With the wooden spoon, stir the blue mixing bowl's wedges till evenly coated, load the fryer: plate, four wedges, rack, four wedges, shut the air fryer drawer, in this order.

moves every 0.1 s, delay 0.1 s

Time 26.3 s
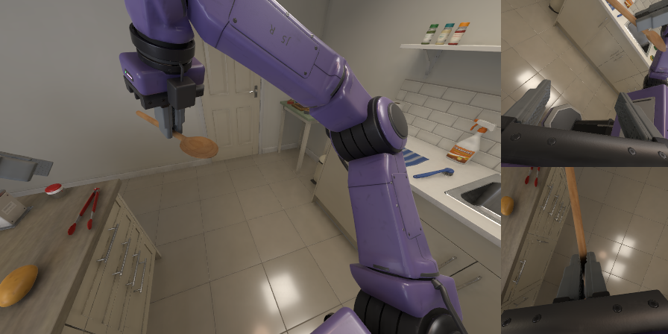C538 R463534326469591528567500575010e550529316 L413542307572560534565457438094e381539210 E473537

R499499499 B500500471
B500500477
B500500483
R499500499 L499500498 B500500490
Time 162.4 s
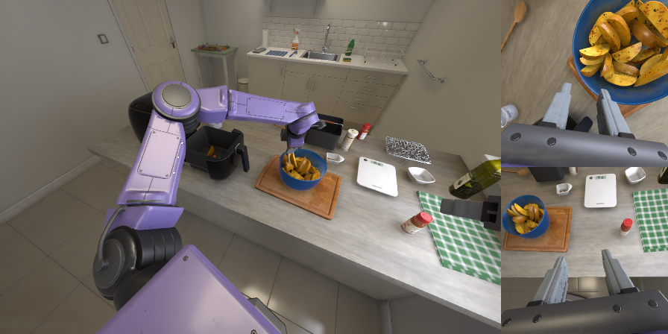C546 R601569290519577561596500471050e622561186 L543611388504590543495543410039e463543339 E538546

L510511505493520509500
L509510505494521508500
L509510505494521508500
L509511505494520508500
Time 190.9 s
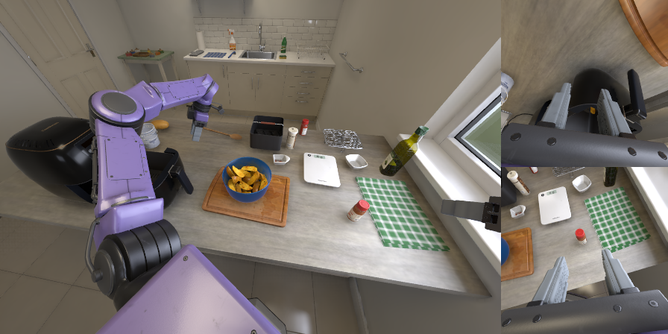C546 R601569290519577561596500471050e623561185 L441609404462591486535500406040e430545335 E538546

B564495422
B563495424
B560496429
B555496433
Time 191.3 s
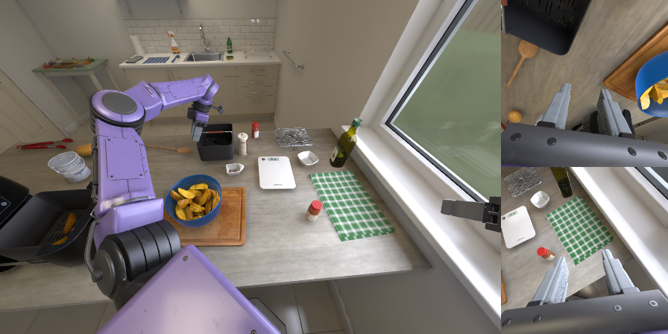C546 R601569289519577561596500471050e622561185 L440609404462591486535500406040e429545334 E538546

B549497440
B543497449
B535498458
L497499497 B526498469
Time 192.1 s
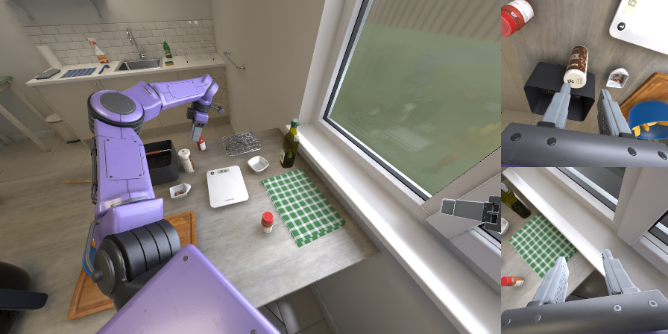C546 R601569290519577561596500471050e622561185 L440609403462591486535500406040e428545334 E538546

hold
L502500500
hold
hold
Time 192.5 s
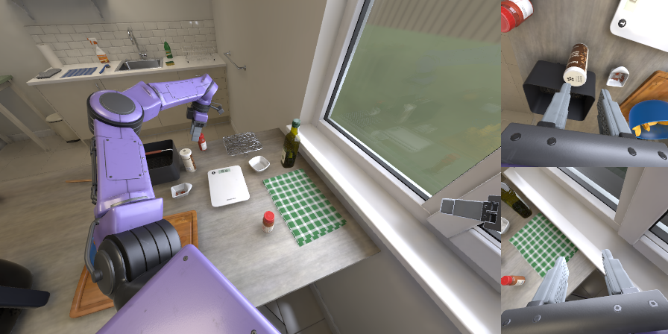C546 R601569290519577561596500470050e622560186 L439608403462591486535500406040e428545334 E538546

hold
hold
hold
hold
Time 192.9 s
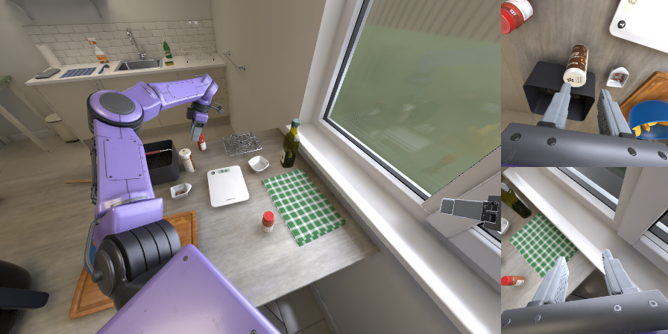C546 R601569290519577561596500471050e623561186 L440608403462591486535500406040e429545335 E538546

hold
L508502506505495499500
L515504513510489497500
L521506518513485496500
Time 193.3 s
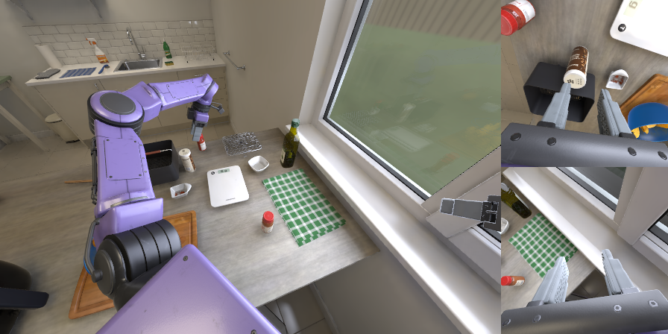C546 R601569290519577561596500471050e622561186 L442609405464592489540505408040e429546335 E538546

L523506520514483496500
L524507520514483496500
L524506520514483495500
L524506520514484494500
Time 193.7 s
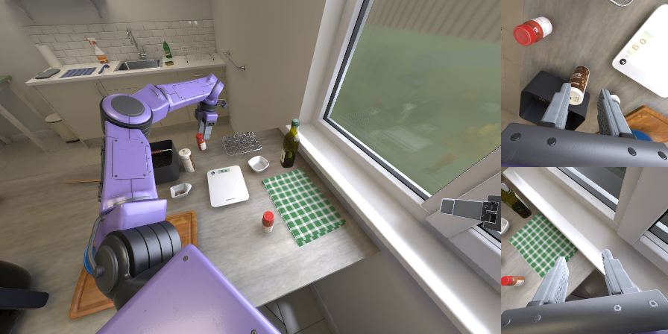C546 R601569290519577561596500471050e622560186 L450612412470595497559516421040e432549338 E538546

L523506520515483494500
L523506520514483494500
L523506521514483494500
L524505521514483494500
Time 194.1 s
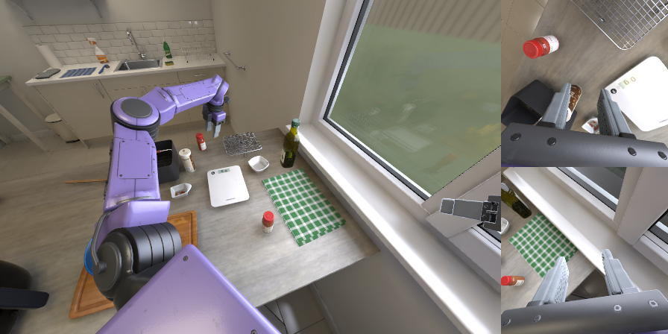C546 R601569290519577561596500471050e622561186 L459614420476597508575524438040e436551340 E538546

L524506520514483493510
L523505520513483493500
L523505520513483493500
L523505520513483492500
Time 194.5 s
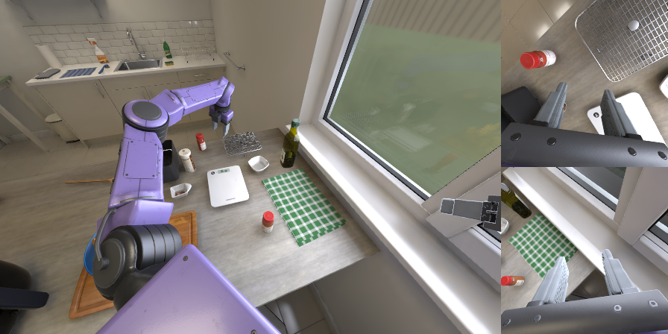C546 R601569290519577561596500471050e622561186 L467616427481596520588525460050e440554342 E538546

L523505520513483492500
L523505520513484492500
L523505520513484492500
L522505520512483491500
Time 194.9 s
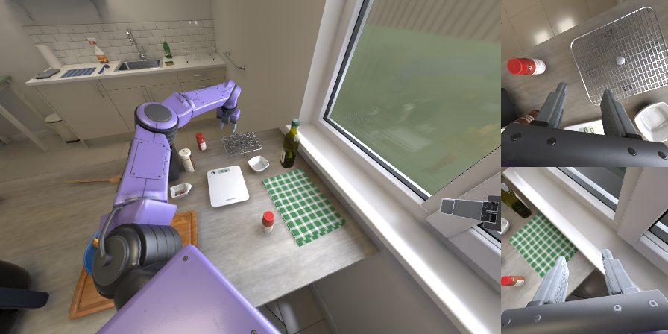C546 R601569290519577561596500471050e622561186 L476618434485594531596520483050e444556343 E538546

L522505520512483490500
L522505520512483490500
L522504519512484490500
L521504518512485491500
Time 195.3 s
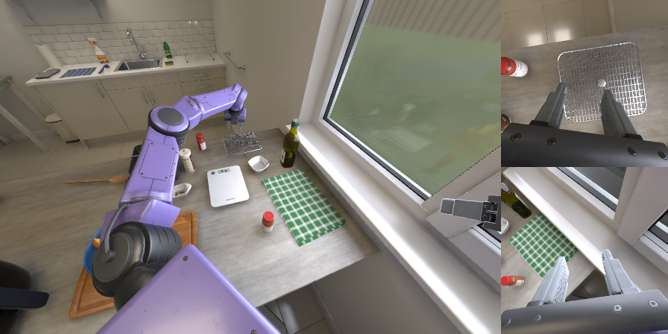C546 R601569290519577561596500471050e622561186 L484620441489590541599509506050e450559345 E538546

L519503516511486492500
L512503511507491494500
L506501505
L501500502501499499500
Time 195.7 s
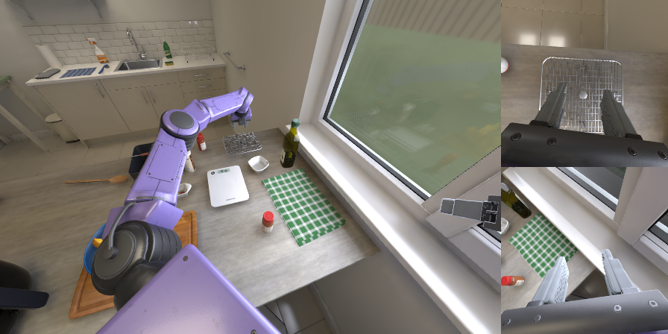C546 R601569290519577561596500471050e622560186 L489621445490587549598500519050e454562345 E538546

hold
hold
L500510500500500500492
L501522500
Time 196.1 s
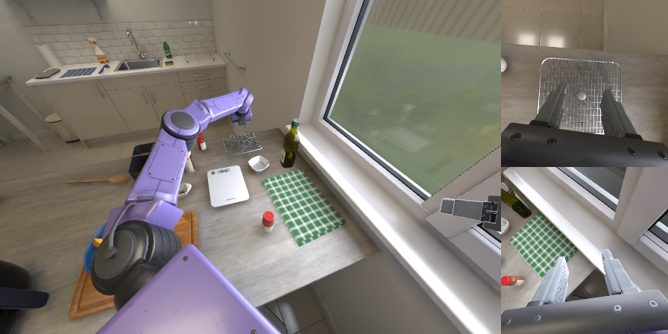C546 R601569290519577561596500471050e622561186 L489621445490587549598500519042e455562345 E538546

L501535500500501500500
L501540501
L501539501
L501532500
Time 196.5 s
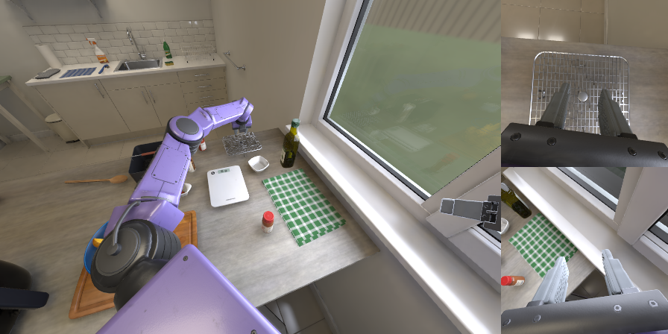C546 R601569290519577561596500471050e622561186 L489634446491587549598500519042e456568346 E538546

L501525500
L500521500
L500519500
L500517500
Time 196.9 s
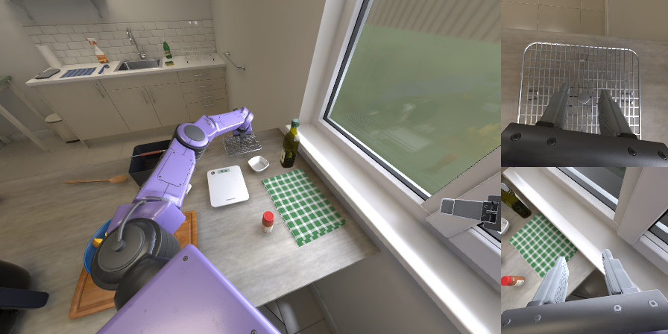C546 R601569290519577561596500471050e622561186 L489643446491587549598500519042e458573346 E538546

L500511500
hold
hold
hold
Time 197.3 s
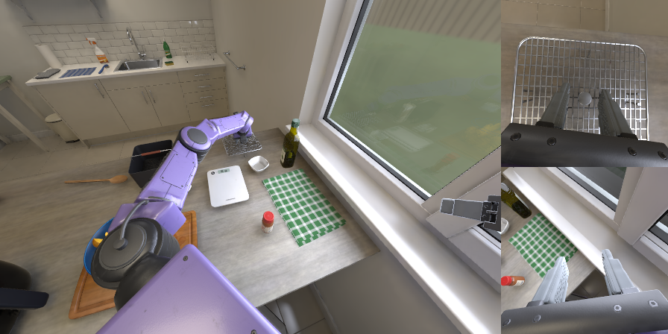C546 R601569290519577561596500471050e622561186 L489646446491587549598500519042e459575346 E538546

hold
L500500500500500500460
L500500500500500500460
L500500500500500500460
hold
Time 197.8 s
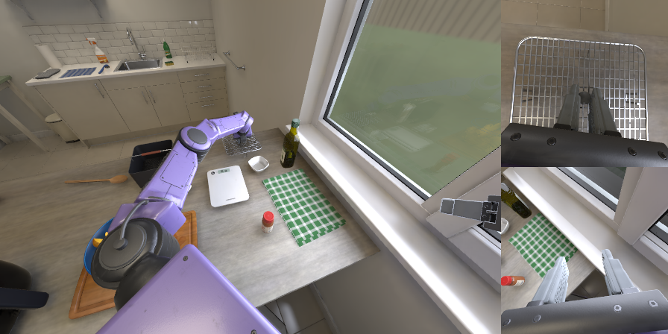C546 R601569290519577561596500471050e622561186 L489646446491587549598500519018e459575346 E538546

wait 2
L500498500
L500490499
L500479500
L500467499
L500459499
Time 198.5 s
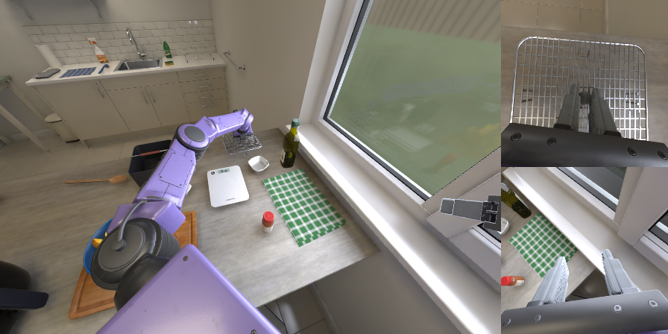C546 R601569290519577561596500471050e622561186 L489640446491587549598500519018e457571346 E538546

L500456499
L500457500
L500463500
L500471500
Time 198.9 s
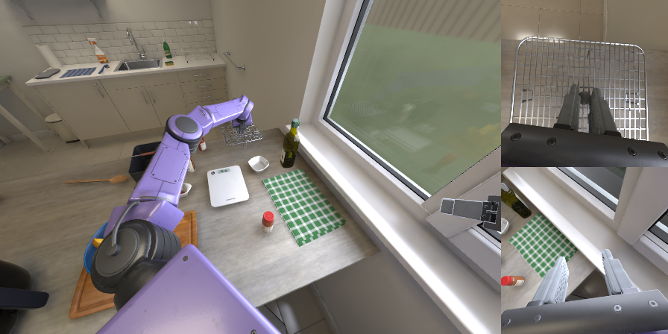C546 R601569290519577561596500471050e622561186 L489625446491587549598500519018e455564345 E538546

L500482500
hold
hold
hold
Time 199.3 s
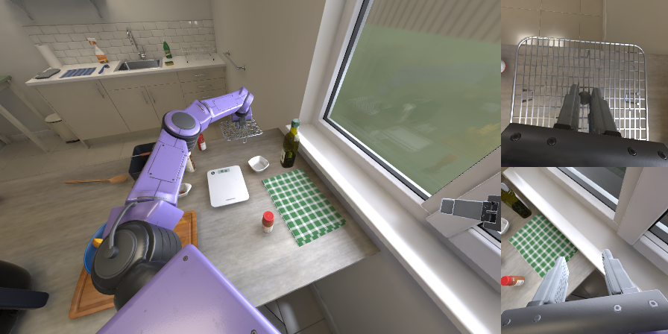C546 R601569290519577561596500471050e622561186 L489621446491587549598500519018e455562345 E538546

L499490496
L499478492
L498463487
L497453484
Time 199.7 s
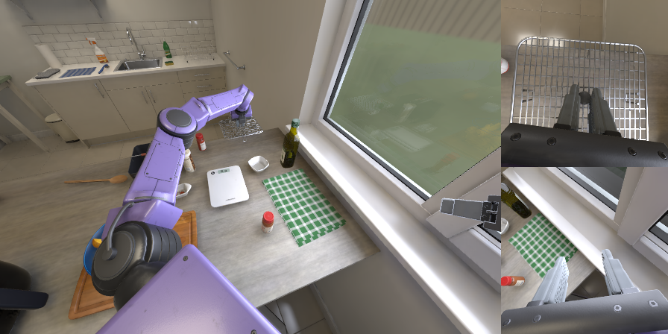C546 R601569290519577561596500471050e622561186 L489612443491587549598500519018e452558344 E538546

L497447482
L496446482
L497447483
L496450484
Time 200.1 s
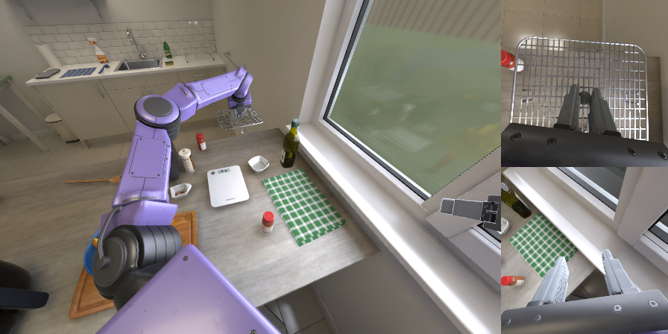C546 R601569290519577561596500471050e622561186 L488596437491587549598500519018e445549341 E538546

L497458486
L498468489
L499482494
L500492498
